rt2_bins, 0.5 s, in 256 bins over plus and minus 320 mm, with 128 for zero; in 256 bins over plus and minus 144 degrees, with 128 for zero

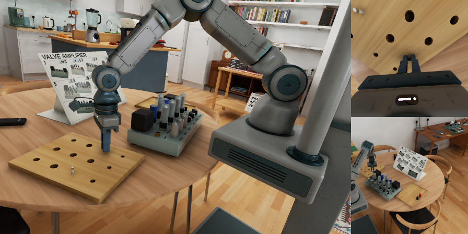R 434 410 764, -1 0 -100, 95 -31 -1, 10. Base. Camera -99 772 1128, 56 -75 -35, -77 -63 13

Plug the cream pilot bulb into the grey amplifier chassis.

0 128 127 139 128 128 128 255 128 128 128
